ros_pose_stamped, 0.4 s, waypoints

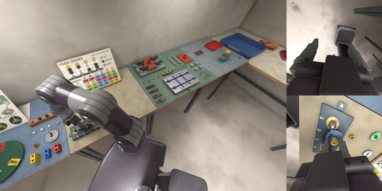R 475 -213 80, 1 0 -100, 98 -19 0, 28. L 357 284 237, 0 0 -100, 0 -100 0, 94. Base. Head -72 54. Camera -35 -69 826, 17 -55 -81, -95 -30 0
right_pose: {position: {x: 0.4755, y: -0.2132, z: 0.0803}, orientation: {x: -0.771, y: -0.637, z: -0.003, w: 0.000}}
right_gripper: {position: 0.0277}
left_pose: {position: {x: 0.3568, y: 0.2837, z: 0.2366}, orientation: {x: 1.000, y: 0.000, z: -0.001, w: 0.000}}
left_gripper: {position: 0.0940}
base: {forward: 0.0000, left: 0.0000, turn_left: 0.000}
head: {pan: -1.263, tilt: 0.950}

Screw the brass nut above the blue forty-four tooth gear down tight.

right_pose: {position: {x: 0.4752, y: -0.2126, z: 0.0800}, orientation: {x: -0.418, y: -0.908, z: 0.000, w: 0.002}}
right_gripper: {position: 0.0000}
left_pose: {position: {x: 0.3566, y: 0.2839, z: 0.2366}, orientation: {x: 1.000, y: 0.000, z: -0.001, w: 0.000}}
base: {forward: 0.0000, left: -0.0002, turn_left: 0.000}
